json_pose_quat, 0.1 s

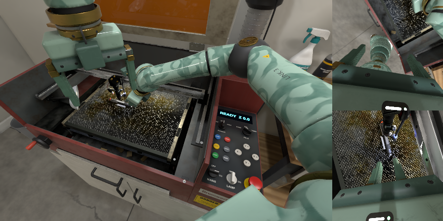R 637 -114 942, 52 22 -82, 63 -75 20, 29. L 411 -25 1192, 0 0 -100, 0 -100 0, 110. Camera 131 -35 1395, 62 -30 -73, -43 -90 0
{"right": {"position": [0.637, -0.114, 0.942], "rotation": [0.006, -0.886, -0.355, -0.297], "gripper": 0.029}, "left": {"position": [0.411, -0.025, 1.192], "rotation": [0.000, -1.000, 0.000, 0.000], "gripper": 0.110}}

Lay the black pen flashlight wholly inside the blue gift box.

{"right": {"position": [0.654, -0.110, 0.923], "rotation": [0.005, -0.885, -0.354, -0.301]}}
